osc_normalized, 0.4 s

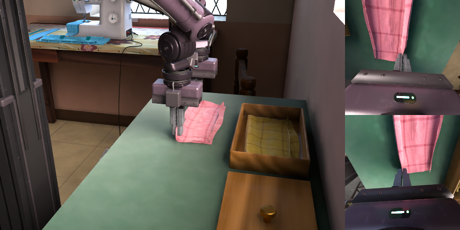R 318 56 25, 0 0 -100, 100 -2 0, 2. L 322 272 25, 0 0 -100, -100 2 0, 2. Base. Camera 514 -738 428, -23 88 -41, 97 25 -1

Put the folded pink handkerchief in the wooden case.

[0.197, -0.113, 0.453, -0.004, -0.204, 0.011, 0.91, 0.189, -0.114, 0.458, 0.002, -0.205, 0.013, 1.00, 0.000, 0.000, 0.001]
